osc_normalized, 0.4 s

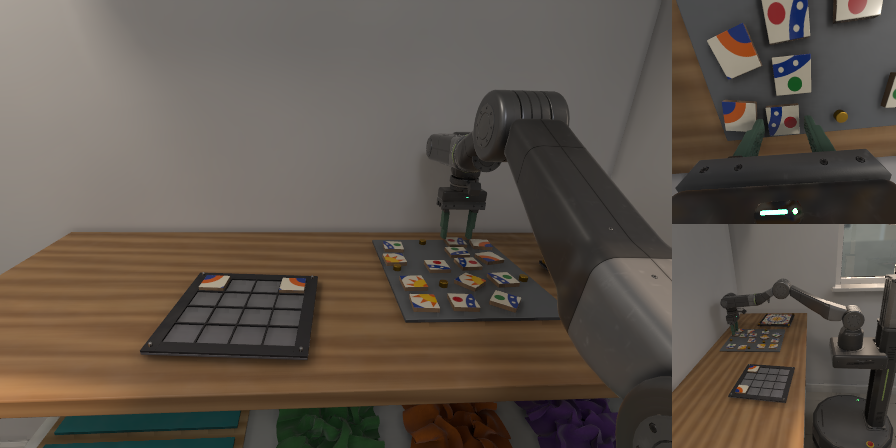R 812 -107 39, 0 0 -100, 2 100 0, 56. Base. Camera -71 276 387, 94 -7 -34, -6 -100 3

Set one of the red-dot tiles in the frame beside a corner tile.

[0.010, -0.001, -0.075, 0.000, 0.000, 0.000, 0.31, 0.000, 0.000, 0.000]
